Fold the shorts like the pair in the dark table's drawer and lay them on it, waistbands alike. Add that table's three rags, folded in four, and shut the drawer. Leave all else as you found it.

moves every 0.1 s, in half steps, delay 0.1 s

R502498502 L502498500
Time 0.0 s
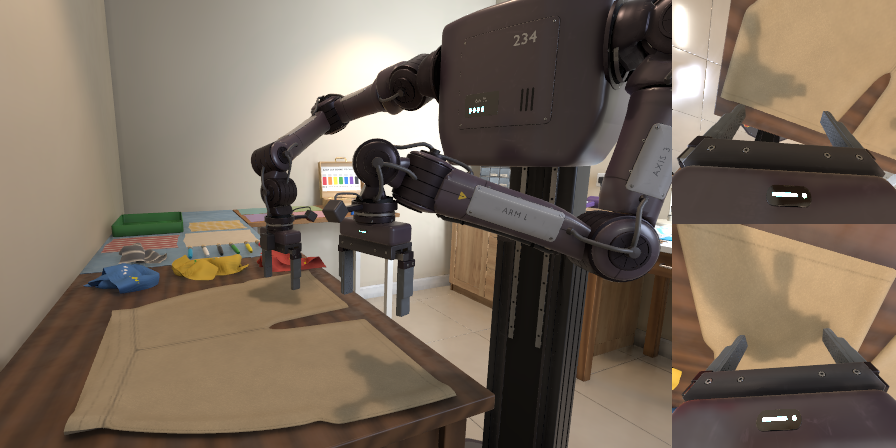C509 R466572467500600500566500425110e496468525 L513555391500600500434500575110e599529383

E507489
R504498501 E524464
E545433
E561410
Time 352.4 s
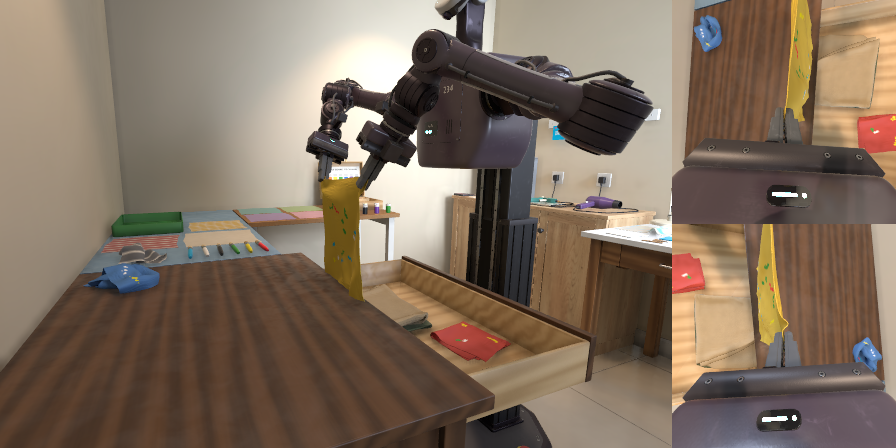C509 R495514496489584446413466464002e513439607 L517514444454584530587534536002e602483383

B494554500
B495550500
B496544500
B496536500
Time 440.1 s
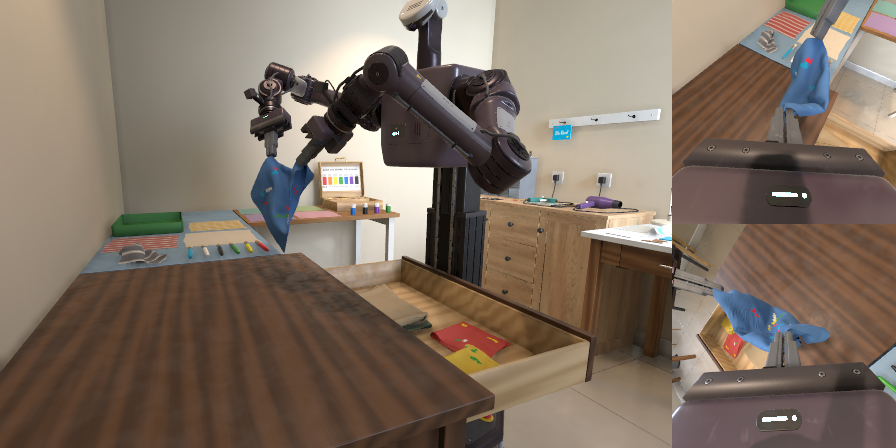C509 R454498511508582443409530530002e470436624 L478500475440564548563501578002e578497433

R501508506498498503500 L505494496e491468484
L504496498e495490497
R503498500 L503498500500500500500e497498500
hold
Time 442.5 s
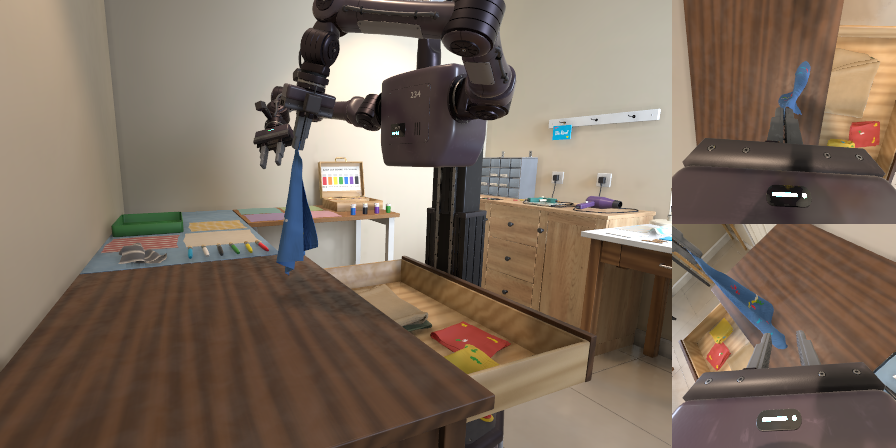C509 R453505516497570429405519523035e477451638 L476493470477596512592518536002e560435434

R504522508489500509500 L500490493479514492500e475450539
R501526508489500509500 L500490493479516492500e476452542
R503528510489498509500 L502490494477516491500e476456544
R506530509489498509500 L500490493477516491500e478460546
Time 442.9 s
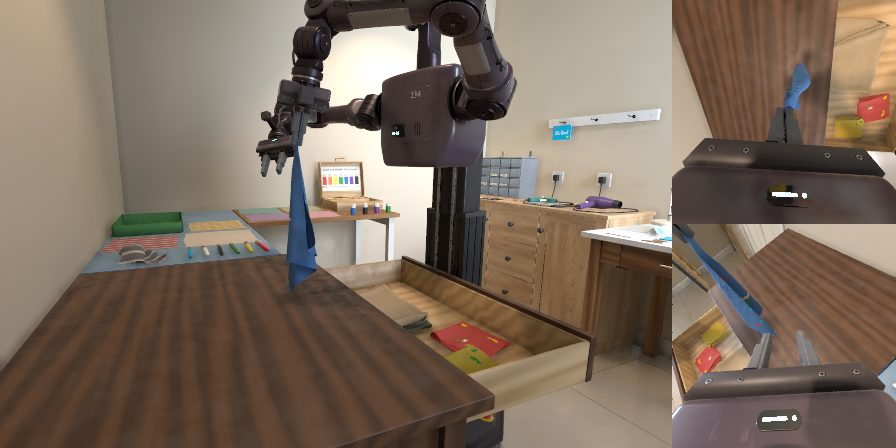C509 R453511518493564423403514520035e482457643 L476491468484599498596516521002e556424443

R503532510489500509500 L500492493479516492500e479462547
R503534510489498509500 L500490493477516494500e483462549
R505536511489498509500 L502490494479516492500e483464552
R505540511489498509500 L502492494479516492500e481466555
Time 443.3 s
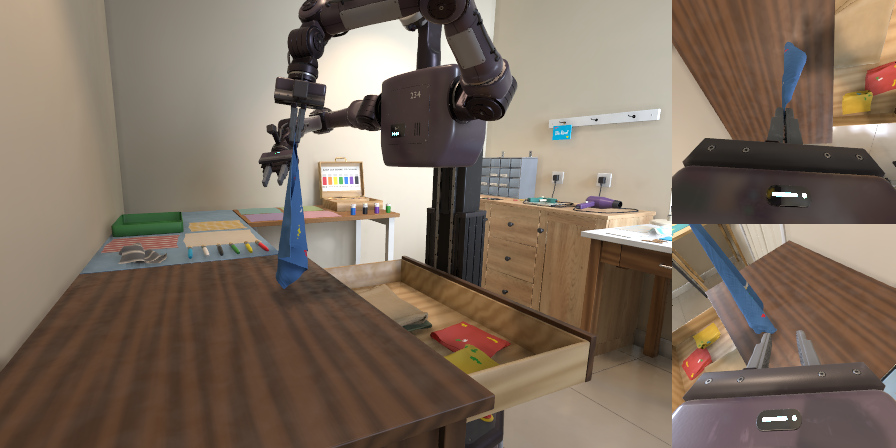C509 R453519521490556418402509518035e486462647 L475489467489598483599512507002e552416453

R505542511489500509500 L499492494479516492500e484468557
R505544511489500509500e500498500 L499492494477516491500e485470560
R505544513491498509500e493494495 L500492493477514491500e487476560
R506544512491498509500 L500492493480514493500e490478556
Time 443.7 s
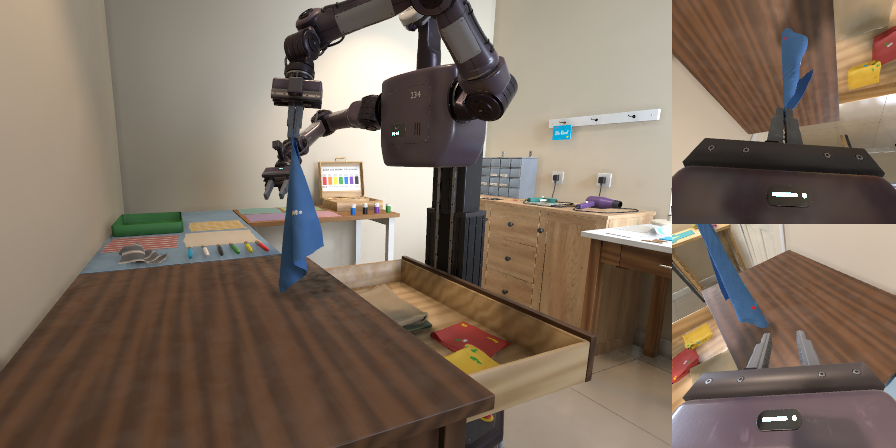C509 R453530524487548413401503517035e487462648 L474487465493594466600505492002e550409466

R506542512490500508500 L502492494482514495500e492482553
R506532509491500506500 L502494497485512494500e492488543
R505526506495500504500 L502496497488508496500
R505514503498500503500 Le493498520
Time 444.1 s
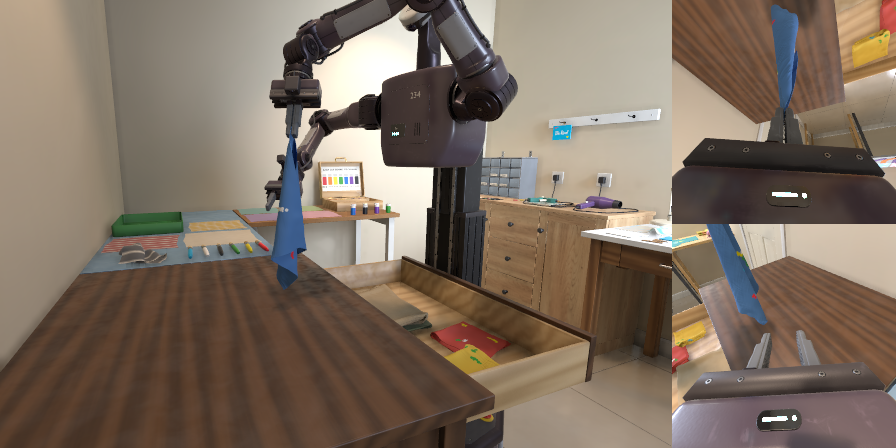C509 R454537525485543411401500516035e485463646 L474486465493590457599500484002e549405474

hold
hold
hold
hold
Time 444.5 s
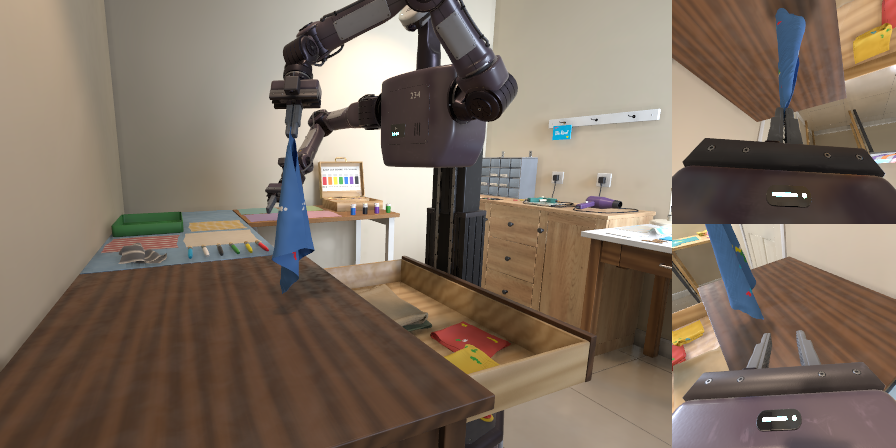C509 R454537525485542411401500516035e485463646 L474486464493590457599500484002e549405475

hold
hold
R504498498
hold
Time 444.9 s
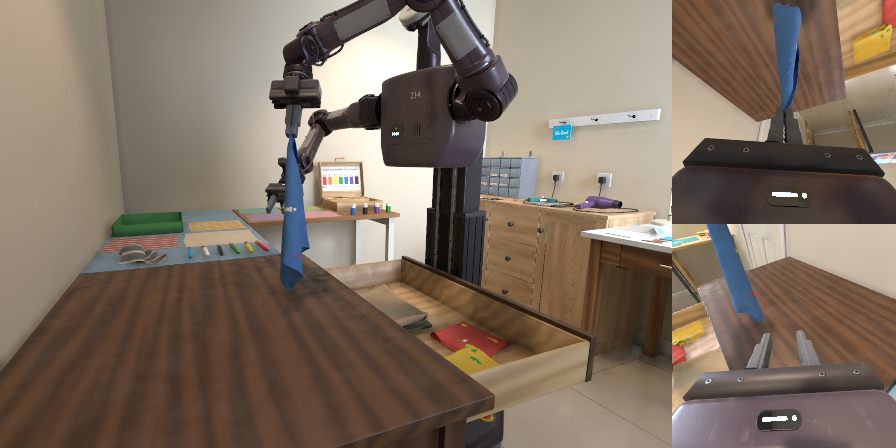C509 R454537525485542411401500516035e485463646 L474486465493590457599500484002e549405475

hold
hold
hold
hold
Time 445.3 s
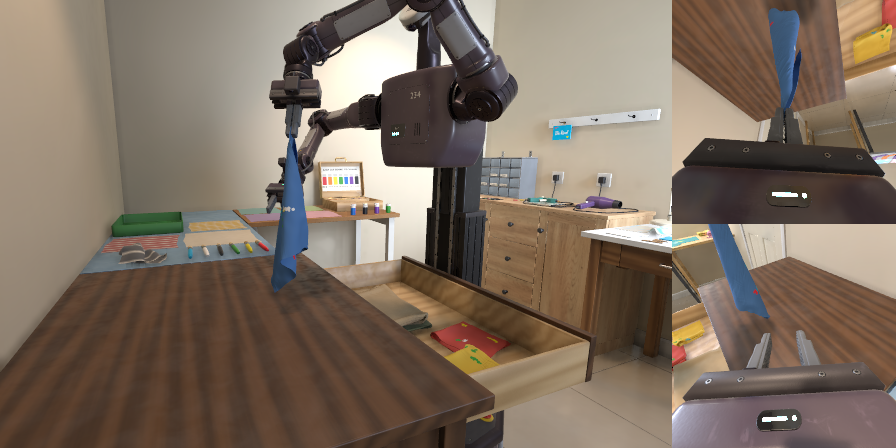C509 R454537525485542411401500516035e485463646 L474486465493590457599500484002e549405475

hold
hold
hold
hold
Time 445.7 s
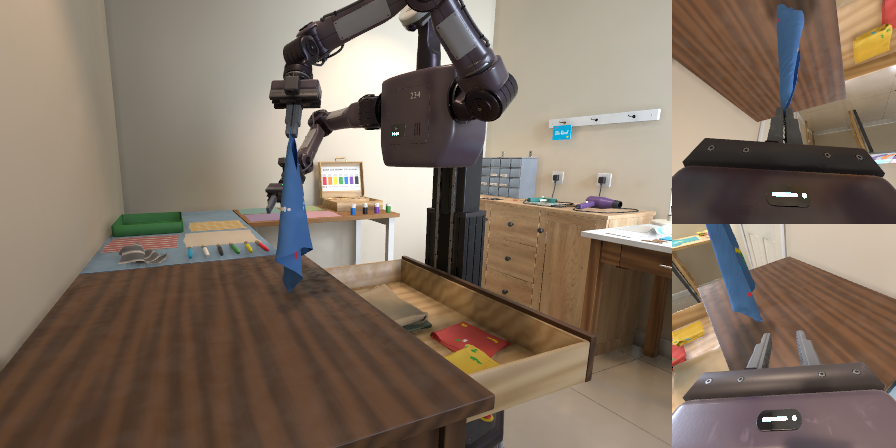C509 R454537525485542411401500516035e485463646 L474486465493590457599500484002e549405475

hold
hold
hold
hold
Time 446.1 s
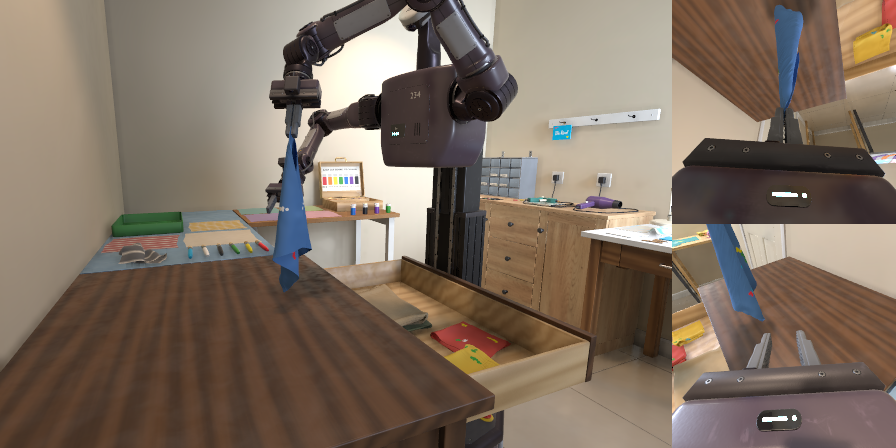C509 R454537525485542411401500516035e485463646 L474486465493590457599500484002e549405475

hold
hold
hold
hold
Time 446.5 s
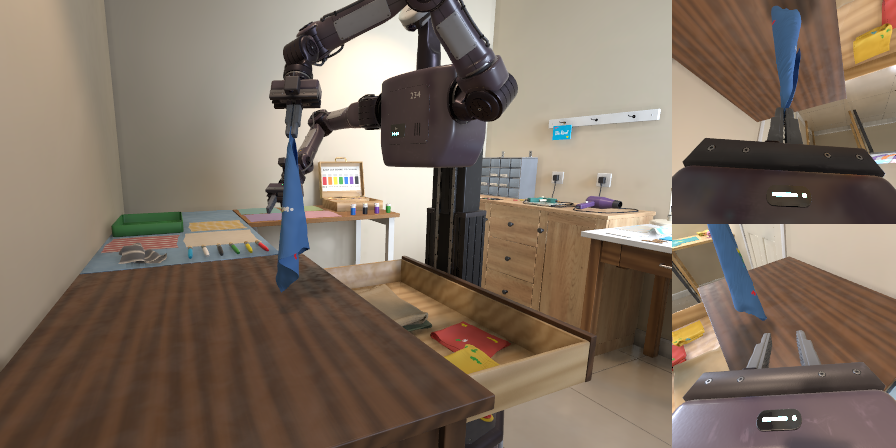C509 R454537525485542411401500516035e485463646 L474486465493590457599500484002e549405475

hold
hold
hold
hold
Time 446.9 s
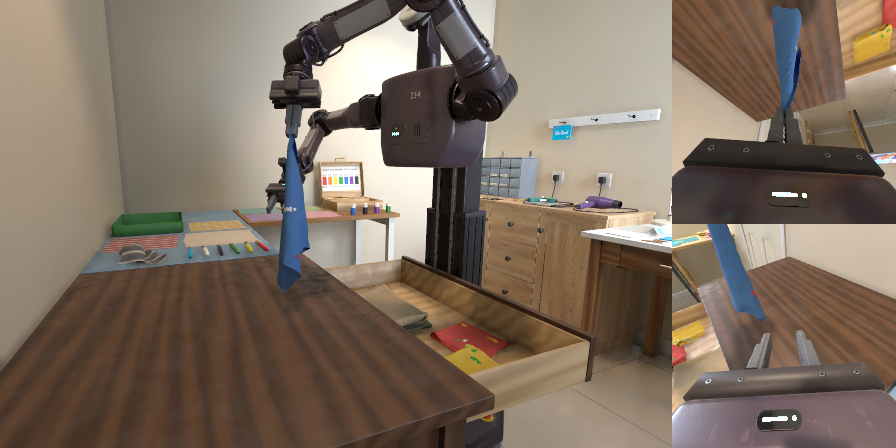C509 R454537525485542411401500516035e485463646 L474486465493590457599500484002e549405475

hold
hold
hold
hold
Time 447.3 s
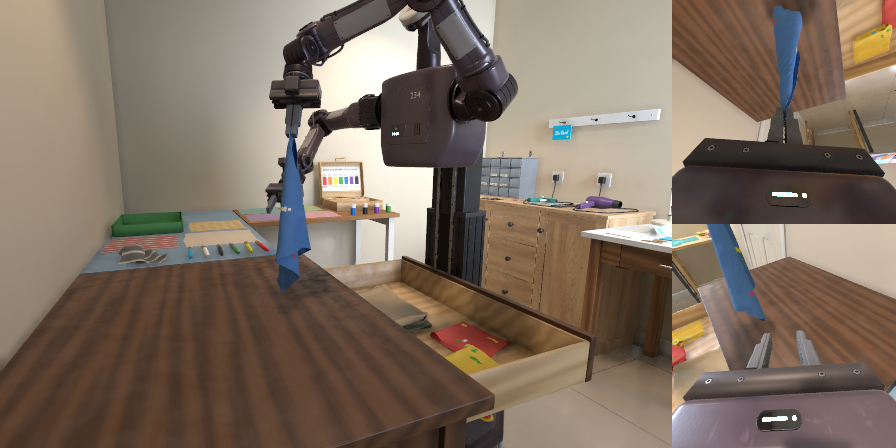C509 R454537525485542411401500516035e485463646 L474486465493590457599500484002e549405475

hold
hold
hold
hold
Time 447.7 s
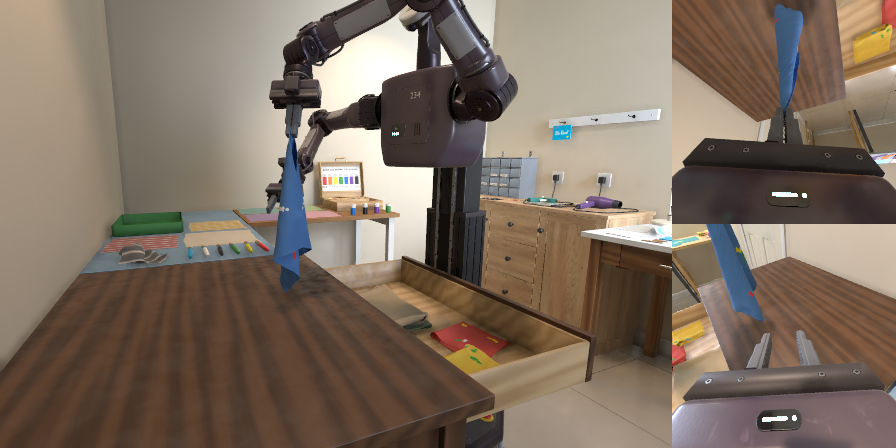C509 R454537525485542411401500516035e485463646 L474486465493590457599500484002e549405475

hold
hold
hold
hold
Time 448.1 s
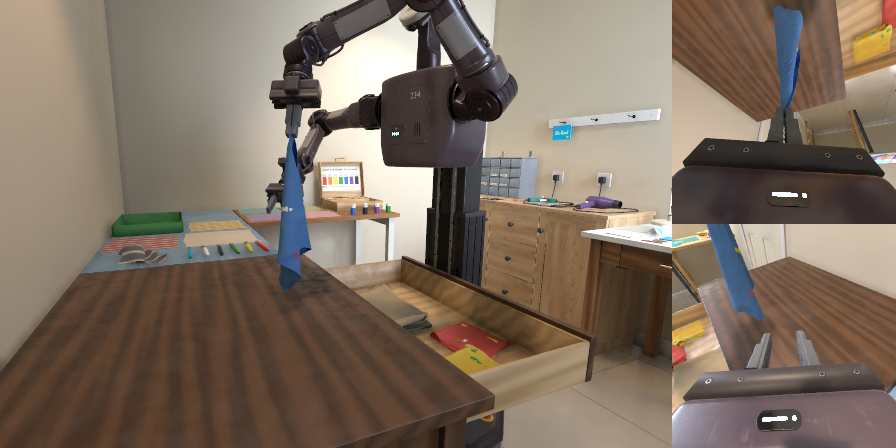C509 R454537525485542411401500516035e485463646 L474486465493590457599500484002e549405475

hold
hold
hold
hold
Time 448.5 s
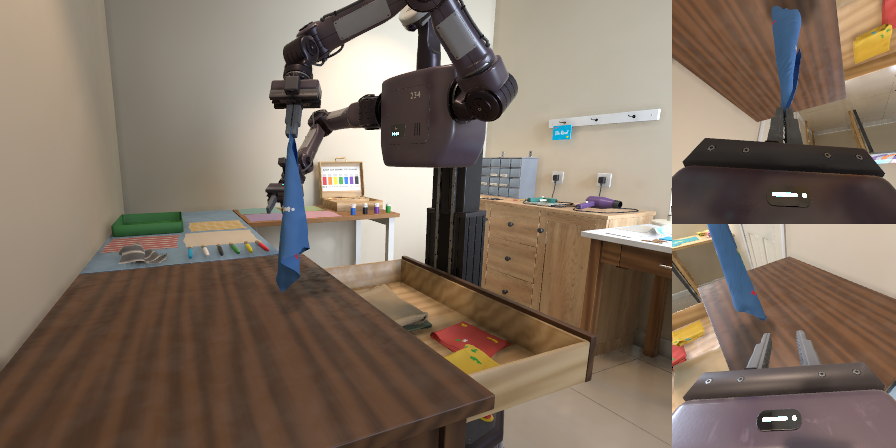C509 R454537525485542411401500516035e485463646 L474486465493590457599500484002e549405475

hold
hold
L503498500496506499500
L502498497491512499500
L501500496487516501500
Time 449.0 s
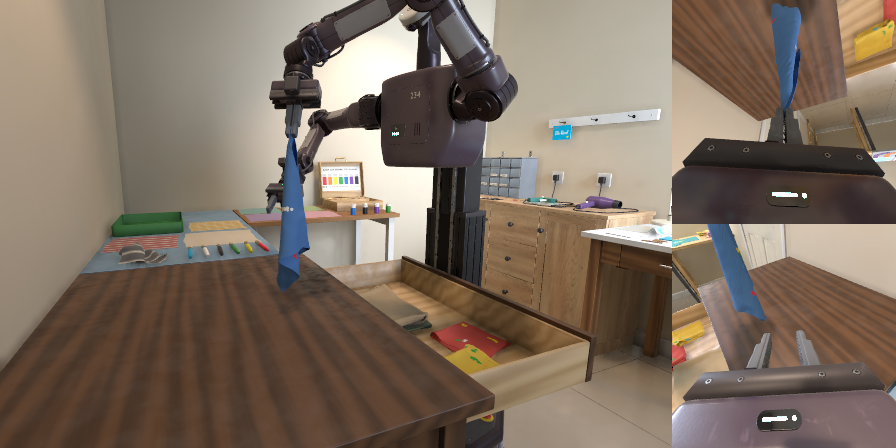C509 R454537525485542411401500516035e485463646 L474486464492588454598499480002e549404476

L500500493484518501500
L499498492482522502500
L499498492480524501500
L499500494480524501500
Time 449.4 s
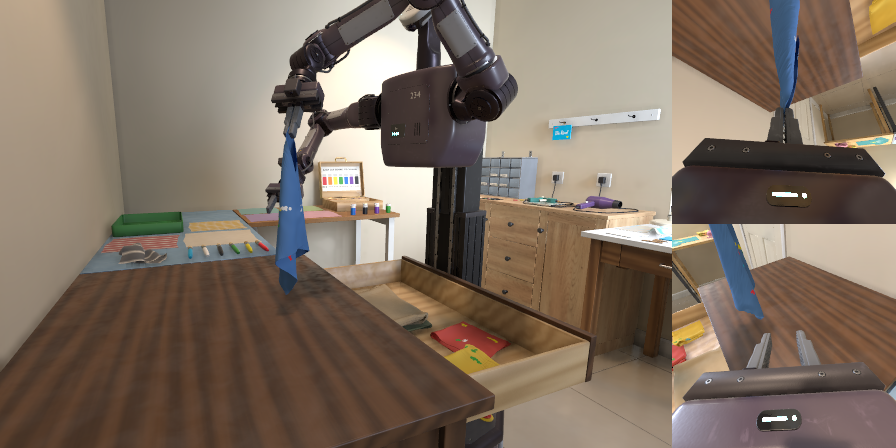C509 R454537525485542411401500516035e485463646 L472487463481580443593495463002e551403478

L499500494480526501500
L497498493480526501500
L497498493479524502500
L499498494479524502500
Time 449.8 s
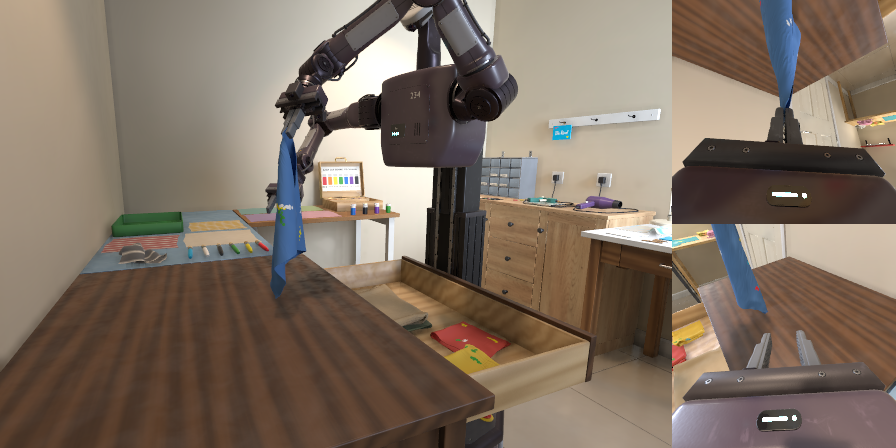C509 R454537525485542411401500516035e485463646 L471487461471572437585490449002e552401480

L498498496480524501500
L498498496480524501500
L498500496480524501500
L499498494480524501500e497504490
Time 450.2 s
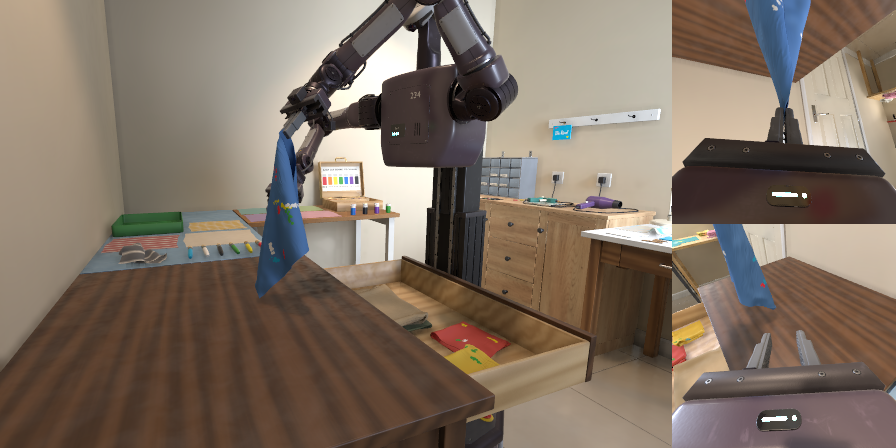C509 R454537525485542411401500516035e485463646 L470487460457560433573479435002e553400482

L498498496480526501500
L496498495480526501500e495506487
L498498496480524501500e494510481
L498498499482522502500
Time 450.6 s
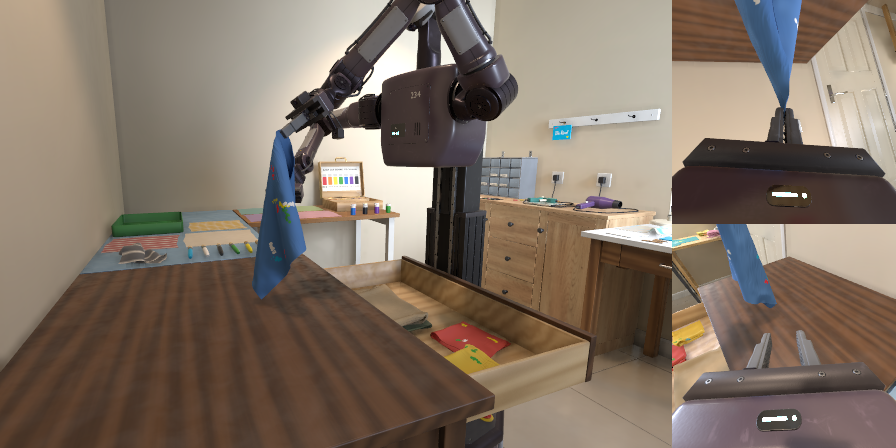C509 R454537525485542411401500516035e485463646 L469487460444549434560469426002e553400478

L500498497482520502500
L500498497484516501500
L500498500490512500500
L503498500496508499500
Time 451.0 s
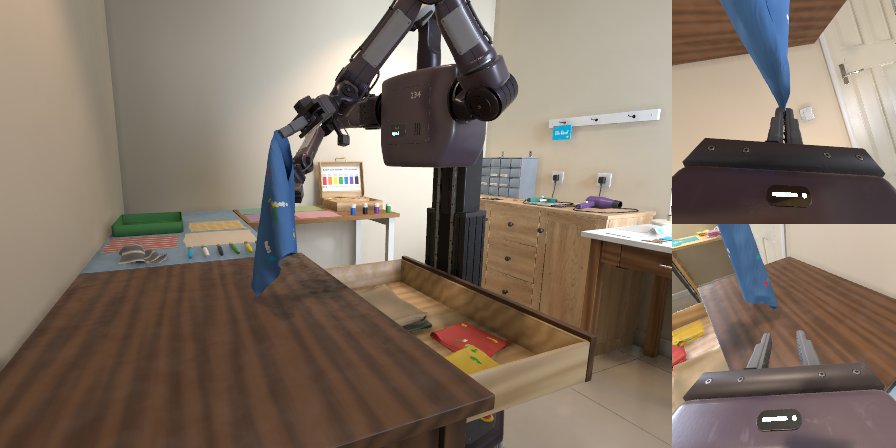C509 R454537525485542411401500516035e485463646 L468486460436542436551462423002e553400479

hold
hold
hold
hold
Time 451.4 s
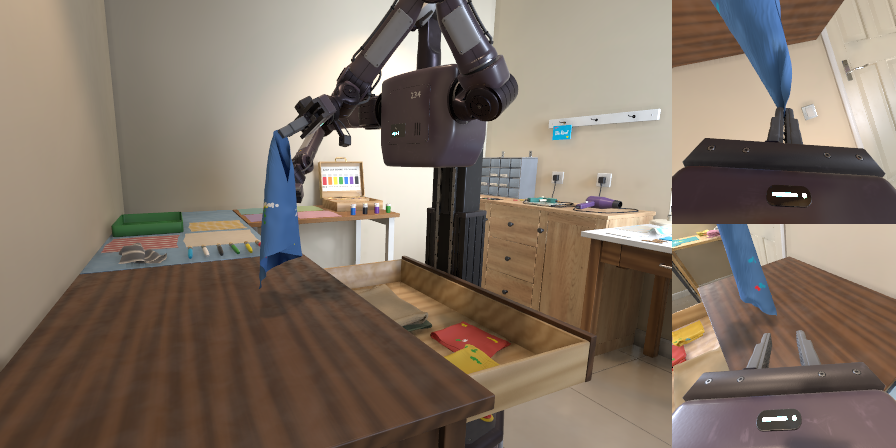C509 R454537525485542411401500516035e485463646 L468486459436543436551462423002e554400478

hold
hold
hold
hold
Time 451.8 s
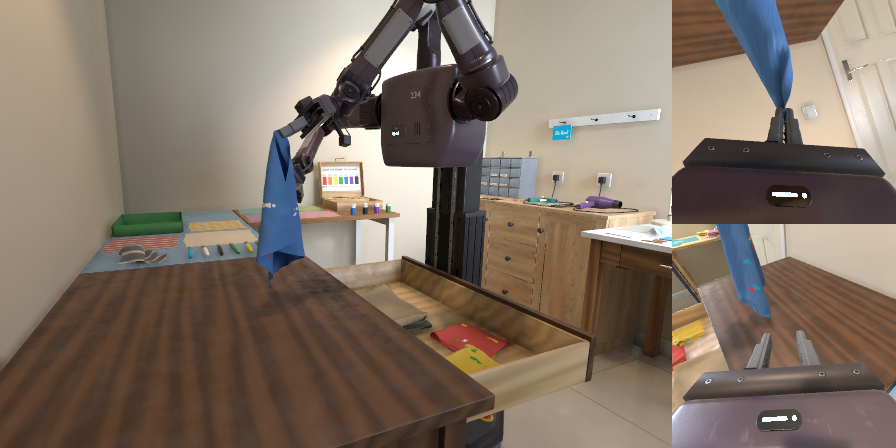C509 R454537525485542411401500516035e485463646 L468486459436543436551462423002e554400478

hold
hold
hold
hold
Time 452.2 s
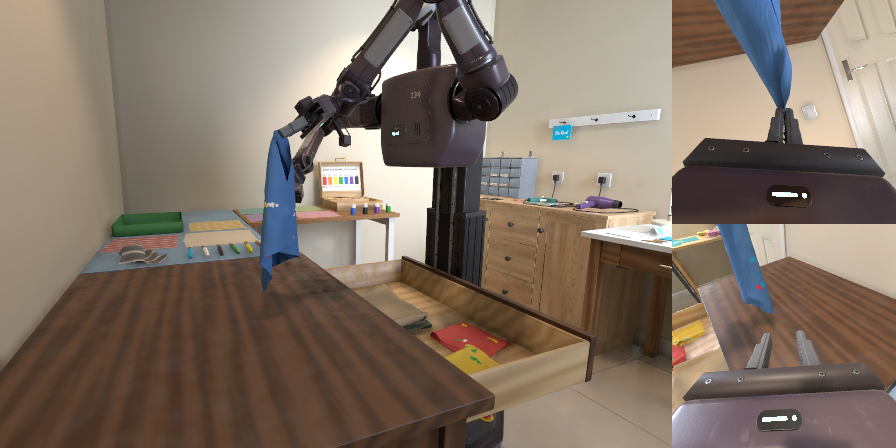C509 R454537525485542411401500516035e485463646 L468486459436543436551462423002e554400478

hold
hold
hold
hold
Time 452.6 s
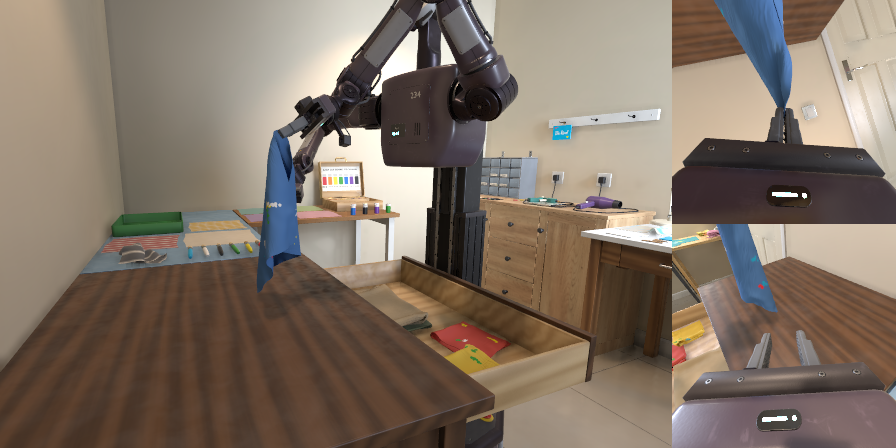C509 R454537525485542411401500516035e485463646 L468486459436543436551462423002e554400478

hold
hold
hold
hold
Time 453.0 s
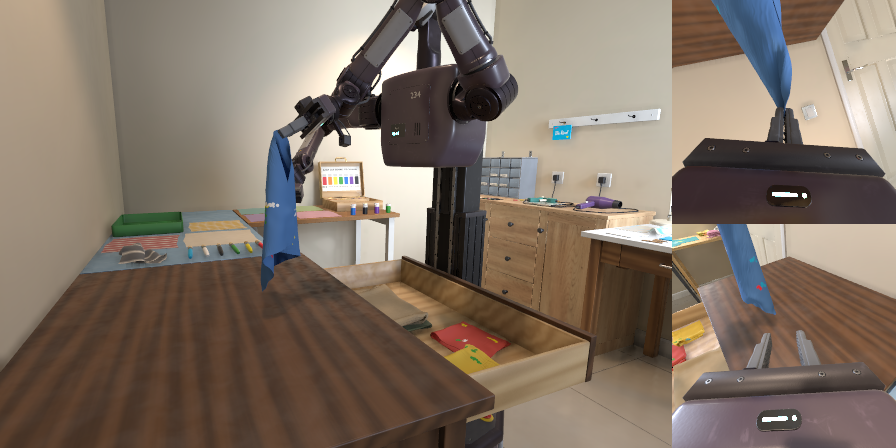C509 R454537525485542411401500516035e485463646 L468486459436543436551462423002e554400478

hold
hold
hold
hold
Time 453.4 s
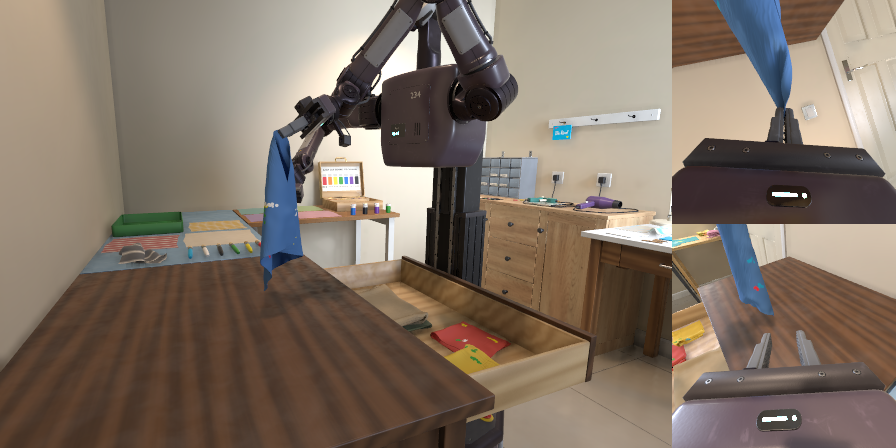C509 R454537525485542411401500516035e485463646 L468486459436543436551462423002e554400478

hold
hold
hold
hold
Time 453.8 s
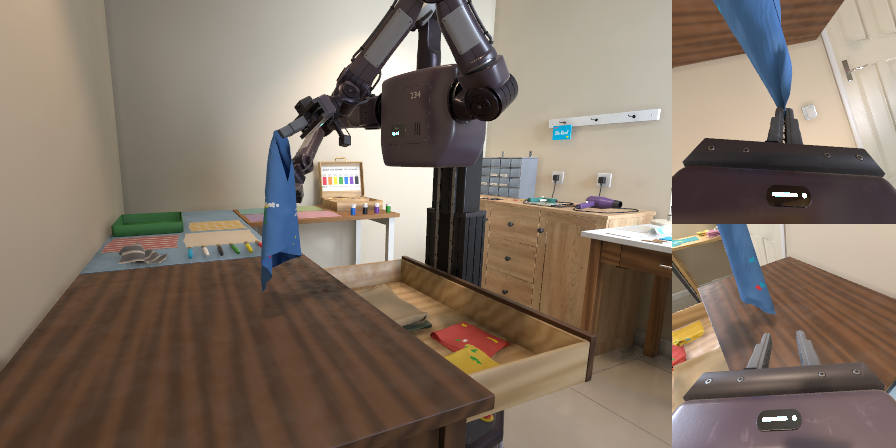C509 R454537525485542411401500516035e485463646 L468486459436543436551462423002e554400478

hold
hold
hold
hold
hold
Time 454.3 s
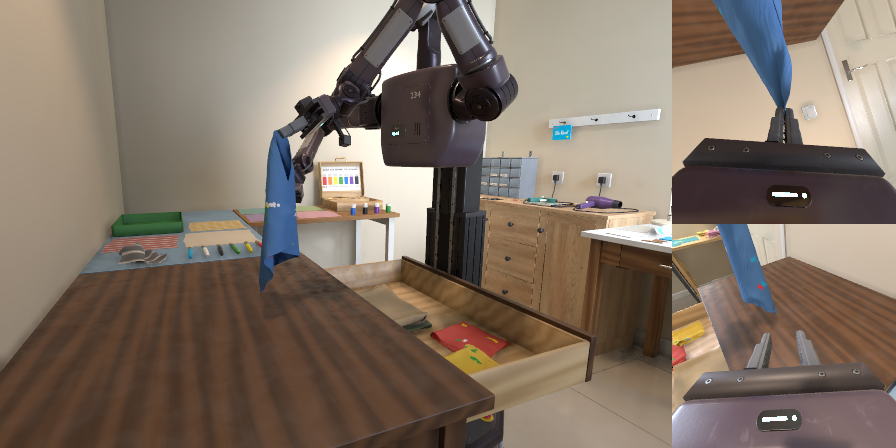C509 R454537525485542411401500516035e485463646 L468486459436543436551462423002e554400478

hold
hold
hold
hold
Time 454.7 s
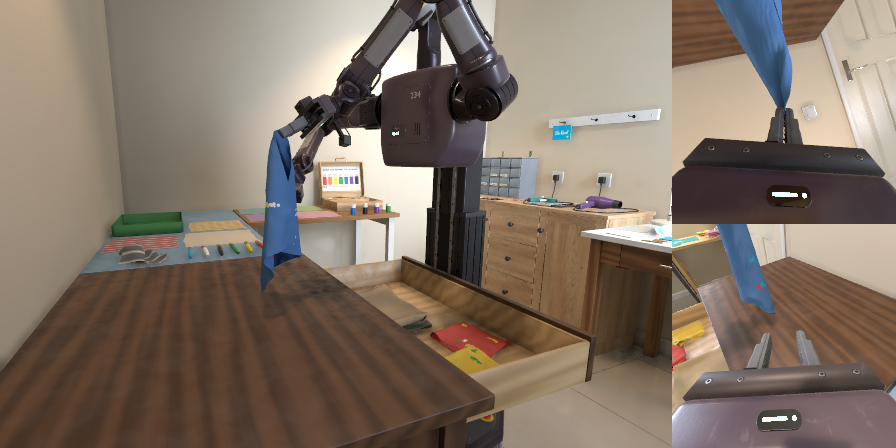C509 R454537525485542411401500516035e485463646 L468486459436543436551462423002e554400478

hold
hold
hold
hold
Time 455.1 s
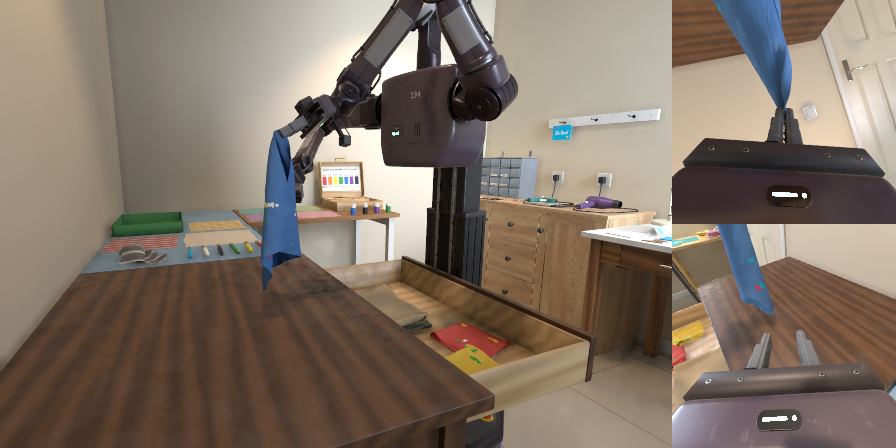C509 R454537525485542411401500516035e485463646 L468486459436543436551462423002e554400478

hold
hold
hold
R505498496 L503498500502496501500
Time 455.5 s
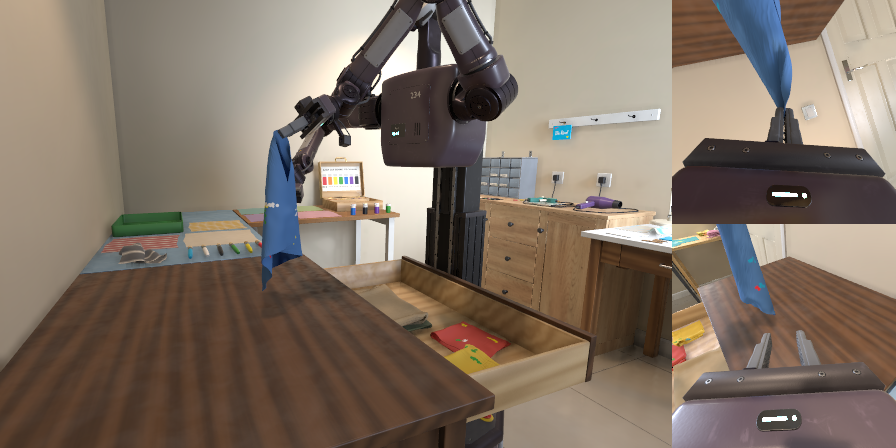C509 R454537525485542411401500516035e485463646 L468486459436543436551462423002e554400478

R509500491497500500500 L504498498506492502500
R512502486494500501500 L504500498510486500500
R516502484 L505500496513484499500
R520502482494500501500e488508486 L507500497514482500500
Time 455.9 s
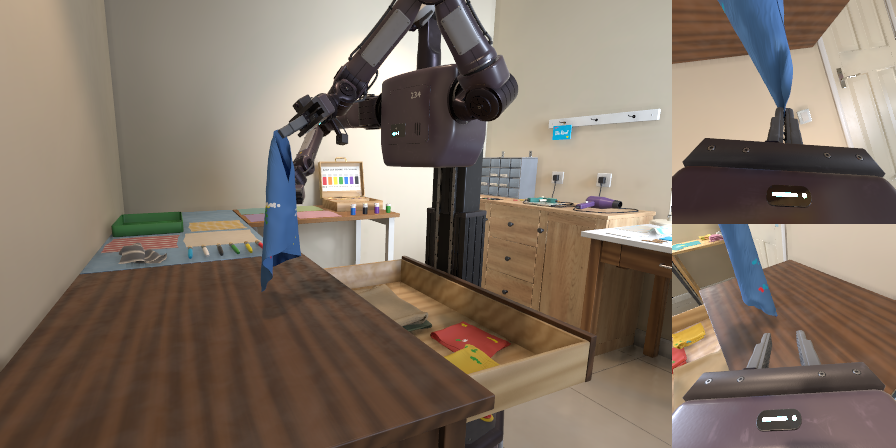C509 R456538523485540410401500516035e483463644 L468487459442547434558467425002e553401478

R521500481493500503500e486510485 L507498497516480501500
R521502481494500501500e484512481 L507498500516478501500
R519502479494502501500e481510482 L508500499516478501500
R519504479494502501500e482514480 L507500497516480501500
